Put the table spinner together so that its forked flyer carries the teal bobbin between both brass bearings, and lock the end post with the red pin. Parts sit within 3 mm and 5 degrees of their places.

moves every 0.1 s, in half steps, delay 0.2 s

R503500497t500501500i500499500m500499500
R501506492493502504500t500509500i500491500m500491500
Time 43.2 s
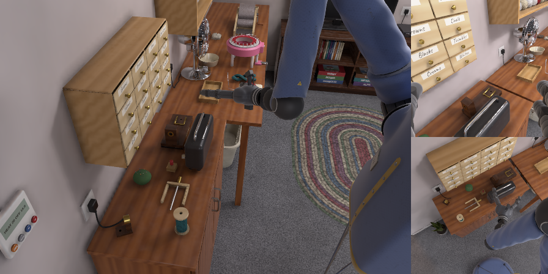C539 R519665519445534576584521551152t500408677i515590678m485590678e581532481

R497514487481506508500t500512500i500488500m500488500
R491524484468510514500t500511500i500489500m500489500e507512573
R487532482457512521500t500509499i500490499m500490499e517514591
R483536477450514524500t500507500i500489500m500489500e522522615
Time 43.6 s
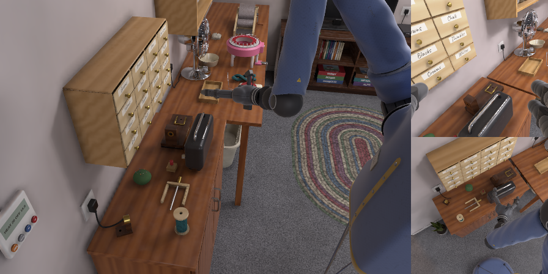C539 R518667519446539575584528546140t500418677i515580679m485580679e582532485

R485538476446516523500t500506500i500489500m500489500e523532635
R483538477444518524500t500506500i500489500m500489500e520540638
R482540476444520524500t500507500i500489500m500489500e517550638
R484544475443522522500t500507500i500489500m500489500e513560633
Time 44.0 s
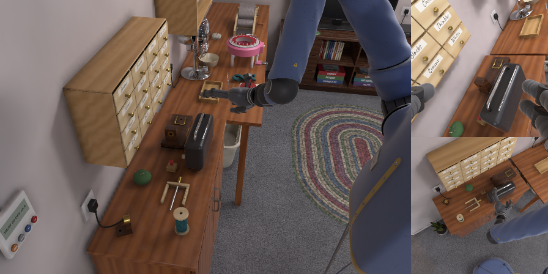C539 R514675515446554564581555521119t500427677i515568678m485568678e589532500

R484544475443524522500t500508500i500489500m500489500e510566628
R481544474443528522500t500508500i500488500m500488500e503574621
R479546473443530522500t500509500i500488500m500488500e498580615
R479550473443534522500t500509500i500488500m500488500e490608630
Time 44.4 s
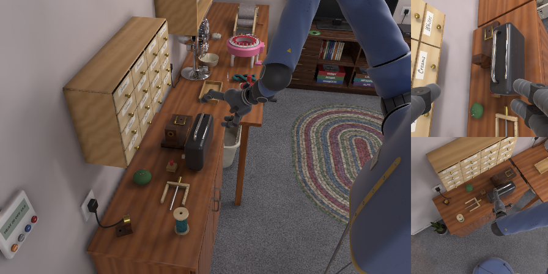C539 R510685511445568549570569482097t500435677i515555678m485555678e595538521

R479552473443538522500t500509500i500488500m500488500e483638643
R478556474442544521500t500509500i500488500m500488500e478634619
R477556473442548518500t500510500i500488500m500488500e474608580
R476556465443552517500t500511500i500487500m500487500e466592553
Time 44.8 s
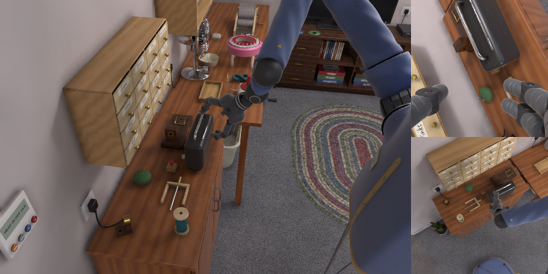C539 R505695505445576534547562437073t500446677i515541678m485541678e596554544

R477558464445556515500t500512500i500487500m500487500e457588539
R476560465448560513500t500512500i500494500m500494500e451584529
R476560468448562510500t500513500i500494500m500494500e447582518
R474562470453564506500t500513500e441578508
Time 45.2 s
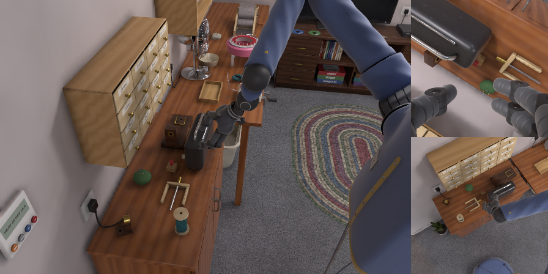C539 R500708500447581524508533406046t500459677i515526678m485526678e591569553

R474560470456566504500t500506500i500498500m500498500e436574496
R474558467459568501500t500506498i500494498m500494498
R476554468462568498500t500505500i500499500m500499500
R475552471466568494500t500507498i500496499m500496499e437572485
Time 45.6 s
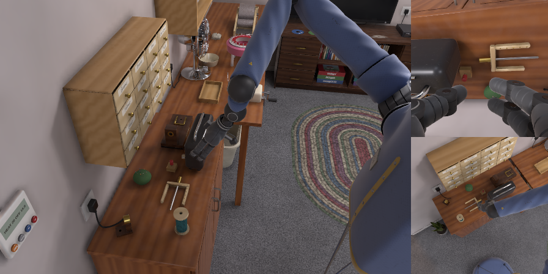C539 R494721494454586520461501408030t500471677i515523678m485523678e581579553

R477552473469566492500t500511497i500493498m500493498e438568479
R477550473472564489500t500501500i500500499m500500499e439570478
R476550475474564488500i500504501m500504501e441572477
R478548477477562485500
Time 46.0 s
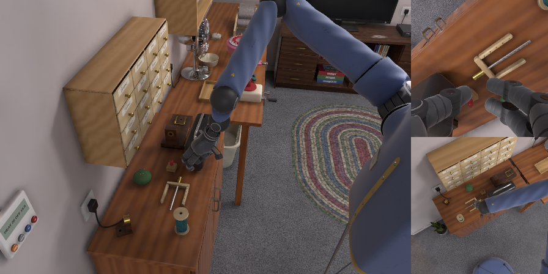C539 R489732489467593518422485439015t500480675i515517677m485517677e570590549

R478546477480562486500
R478546477481560484500
R479544478483558486500e452580478
R483536483487548488500e459566477
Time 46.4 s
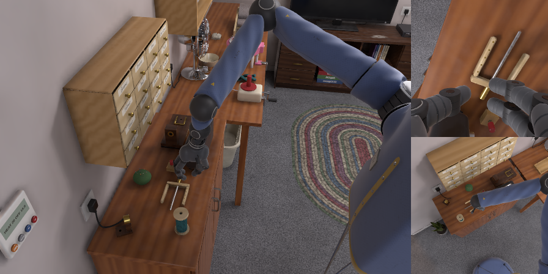C539 R484743484485598514402488483023t500477676i515522678m485522678e560600545

R488524486489534491500
R495514491495520494500
hold
R502502496
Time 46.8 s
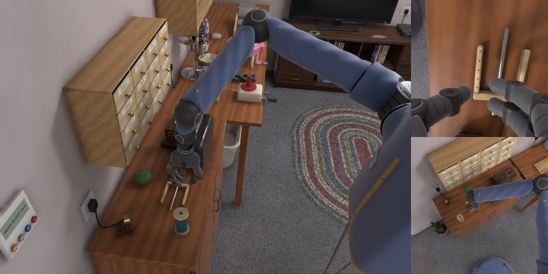C539 R481749481497600508401496515024t500477676i515523678m485523678e555610543

hold
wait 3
R503500495
R505500493
hold
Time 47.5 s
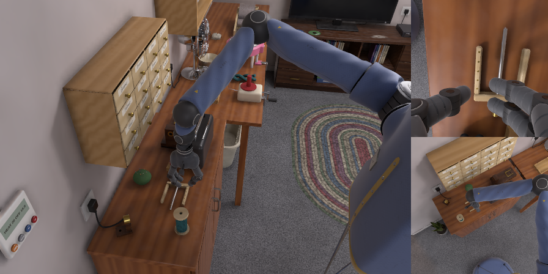C539 R481750481498600508401497517024t500477676i515523678m485523678e554612542

hold
R502504499
R503518500
R503534500500498500500
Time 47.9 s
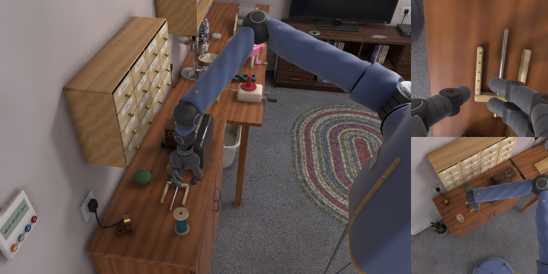C539 R481750481498600508401497516024t500477676i515523678m485523678e554612542

R504546502500496500500
R503548503e478546487
R504544502
R502536499
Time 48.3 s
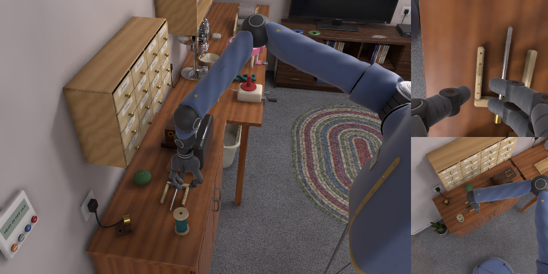C539 R481756481498600507401497515024t500477676i515523678m485523678e553616543

R502528499
R502520499
R502512499
hold
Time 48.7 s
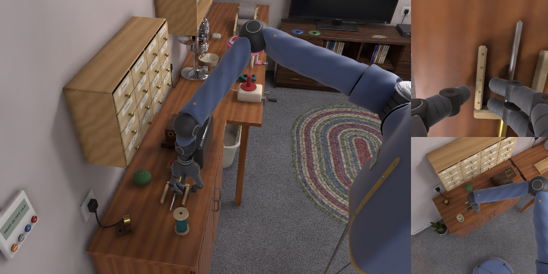C539 R481764482498600507401497515024t500477676i515523678m485523678e552620542

hold
Rt500504501i500495500m500495500
hold
Rt500504500i500495500m500495500
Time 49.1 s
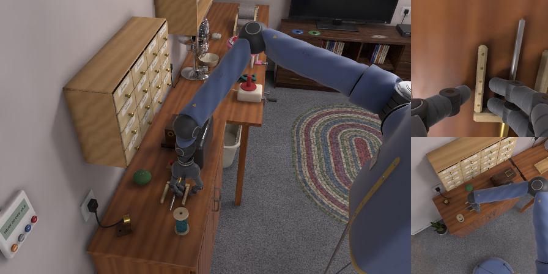C539 R481765482498600507401497515024t500477676i515523678m485523678e552621542

Rt500506500i500494500m500494500
Rt500506500i500495500m500495500
Ri500494500m500494500
Rt500506500i500494500m500494500
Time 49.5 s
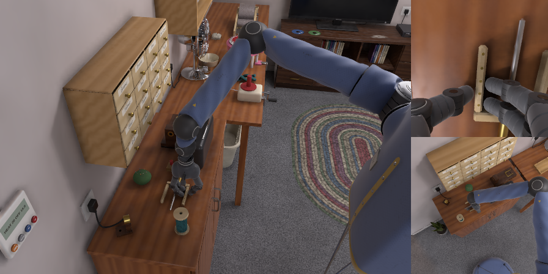C539 R481765482498600507401497515012t500482677i515516678m485516678e552621542

Rt500504499i500497499m500497499
Rt500509496i500494497m500494497
Rt500514493i500490495m500490495
R502496496t500516493i500489495m500489495
R502480496i500488495m500488495
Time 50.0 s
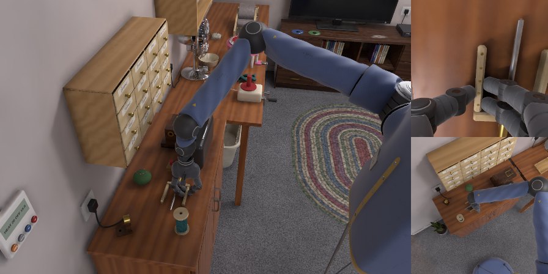C539 R481765482498600507401497515007t500484677i515514679m485513679e552621542

R503464497
R503456497e495492491
R503460497e492494488
R502466496e492500491
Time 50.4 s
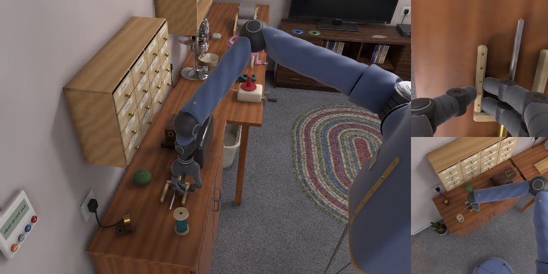C539 R481761482498600507401497515006t500485677i515513678m485513678e553619543

R502478496e489510491
Re486514486
hold
hold
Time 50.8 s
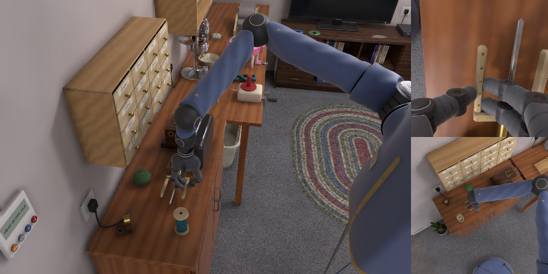C539 R481754482497600507401496515006t500485677i515513678m485513678e554614544

hold
R505476509504486505500
R507452520509472511500
R509424535514458514500e523452509
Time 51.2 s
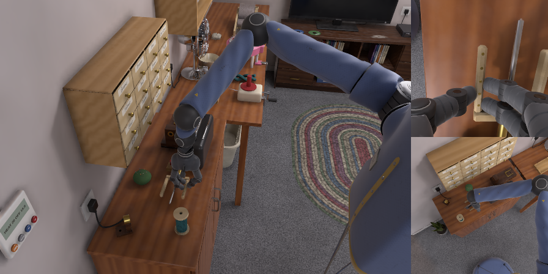C539 R481754482498600507401497515006t500485677i515513678m485513678e554614543

R511412543519448516500e533438511
R512402551521442516500
R513404555521440516500
R513406562523442515500e565486558
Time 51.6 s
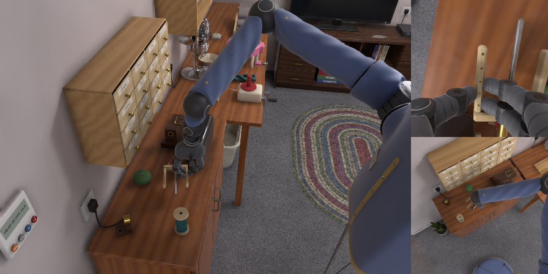C539 R482740490485598514402487486006t500485677i515513678m485513678e562600547

R511410569524444513500e570500564
R512418576526444512500e572496557
R512422579528444511500e578488552
R512428585528446508500e581496552
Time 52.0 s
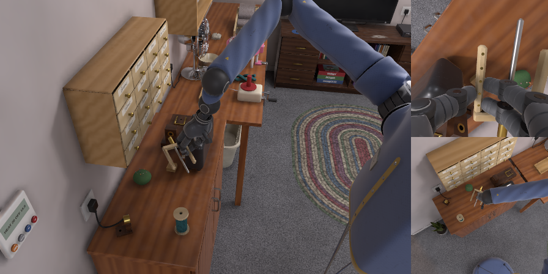C539 R484720503468593519419483444006t500485677i515513678m485513678e580590559

R512436592528448505500e582508553
R511444599528448502500e582516553
R509450603530448501500e578528552
R506456603530450501500e572564560
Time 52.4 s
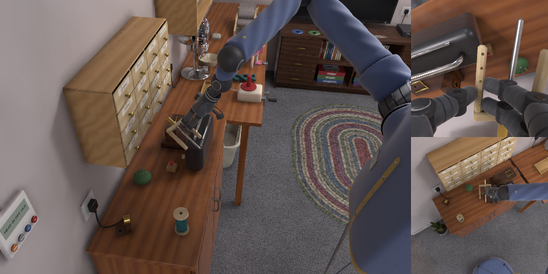C539 R486705522455587520448493415006t500485677i515513678m485513678e602585571

R504460604530452501500e567592564
R503468608530454498500e556580550
R500472611531454497500e544550531
R496478606530454495500e534538521
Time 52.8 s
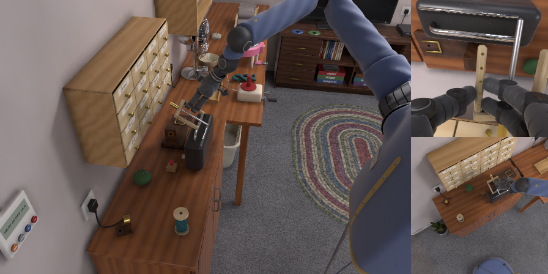C539 R487696544447583519483512402006t500485677i515513678m485513678e624595585

R494486607530454495500e525556523
R490500608531454497500
R487520608530456498500
R481538601528458502500
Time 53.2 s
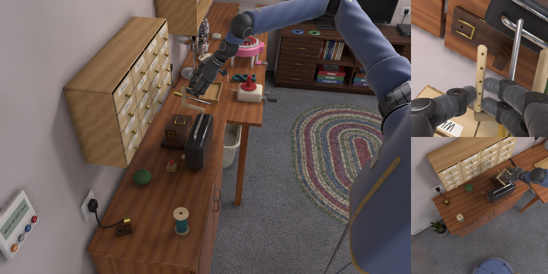C539 R485691568444581518517532407006t500485677i515513678m485513678e638604591

R476556589525462505500
R473574576522466505500e463538503
R470588560521468506500e448538500
R466596540519470507500e438540498
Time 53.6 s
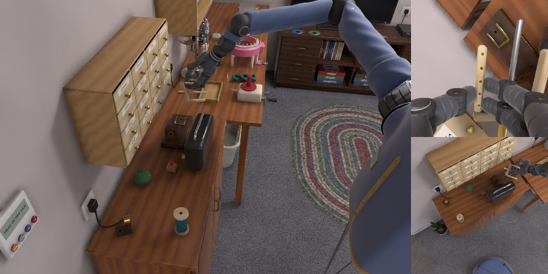C539 R481699590439578515543549424006t500485677i515513678m485513678e645614595

R465602524521468509500e429548497
R460600500522464507500e414542492
R455592475525460505500
R452570456529460504500e400546485
